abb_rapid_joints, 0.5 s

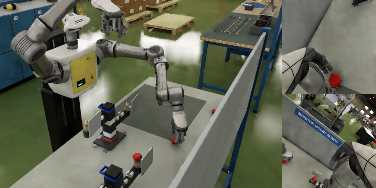R joints 128 70 -66 86 99 -106 47, 564 -278 624, 0 -1 -100, 100 0 0, 22, tips 15 24 122, 17 78 123, 7 47 80, -11 43 71. L joints 92 26 -93 70 91 -48 23, 764 -36 45, -13 12 -98, -72 67 18, 46, tips 13 -20 134, 25 -82 135, 7 -82 135, -11 -43 72. Torso joints 616. Base. Camera 1164 -1092 940, -44 75 -50, 86 51 1
T_ROB_R: MoveAbsJ [127.8,70.5,-65.6,86.1,99.4,-106.1,46.6], vmax, fine, tool0;
T_ROB_R: g_MoveTo 22.4;
T_ROB_R: Set_thumb [15.3,23.8,122.3];
T_ROB_R: Set_index [17.3,78.0,123.3];
T_ROB_R: Set_middle [7.0,46.7,80.3];
T_ROB_R: Set_ring [-10.7,43.3,71.1];
T_ROB_L: MoveAbsJ [92.2,26.1,-93.0,70.2,90.8,-47.8,22.6], vmax, fine, tool0;
T_ROB_L: g_MoveTo 46.3;
T_ROB_L: Set_thumb [13.5,-19.7,134.1];
T_ROB_L: Set_index [25.4,-82.4,135.1];
T_ROB_L: Set_middle [7.0,-81.9,135.3];
T_ROB_L: Set_ring [-10.7,-43.2,71.8];
Set_torso [615.7];
Set_base [0.0,0.0,0.0];

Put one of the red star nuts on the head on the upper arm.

T_ROB_R: MoveAbsJ [127.6,70.7,-65.6,86.6,99.5,-105.9,46.8], vmax, fine, tool0;
T_ROB_R: g_MoveTo 22.0;
T_ROB_R: Set_thumb [15.7,24.2,122.4];
T_ROB_R: Set_index [17.4,78.1,123.3];
T_ROB_R: Set_middle [7.0,46.5,80.2];
T_ROB_R: Set_ring [-10.7,43.5,70.3];
T_ROB_L: MoveAbsJ [90.7,24.7,-94.5,68.8,90.1,-45.7,22.7], vmax, fine, tool0;
T_ROB_L: g_MoveTo 46.4;
T_ROB_L: Set_thumb [13.2,-19.6,134.1];
T_ROB_L: Set_index [25.3,-82.4,135.1];
T_ROB_L: Set_middle [7.0,-82.1,135.3];
T_ROB_L: Set_ring [-10.6,-43.2,72.0];
Set_torso [617.9];
Set_base [-0.1,0.1,0.0];
